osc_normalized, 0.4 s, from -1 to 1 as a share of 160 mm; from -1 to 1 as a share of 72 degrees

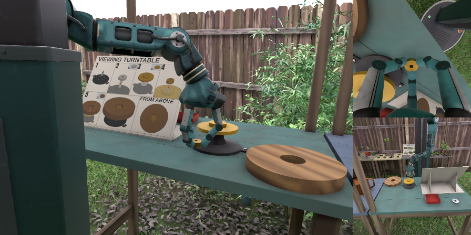R 121 -329 50, 1 4 -100, 20 98 5, 23, tips 0 -21 151, 16 9 150, -17 10 151. Base. Camera -452 -240 239, 97 -7 -22, -6 -100 3

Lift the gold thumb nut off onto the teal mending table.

[-0.088, 0.083, -0.199, 0.001, -0.002, -0.047, 0.88, 0.000, 0.000, 0.000, 0.000, 0.000, 0.000, 0.000, 0.000, 0.000, 0.000, 0.000, 0.000]
